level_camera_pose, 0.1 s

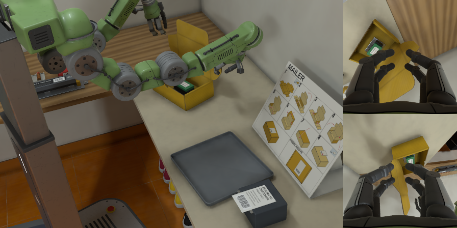R 108 936 1568, -38 79 49, -89 -18 -41, 24, tips 19 -20 147, 18 20 147, -18 20 147, -18 -20 147. L -134 859 1807, 20 96 20, 14 -23 96, 24, tips 19 20 147, 18 -20 146, -18 -19 147, -18 20 146. Base. Camera 1134, -6 59 81, 99 10 0
R527734642462579549411482459024t500500500i500500500m500500500r500500500 L467715702520596520514477596024t500500500i500500500m500500500r500500500 B500500500

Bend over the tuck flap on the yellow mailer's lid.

R531733648458577549419493441024t500499500i500501499 L472708698522596520533474591024t500501500i500499500
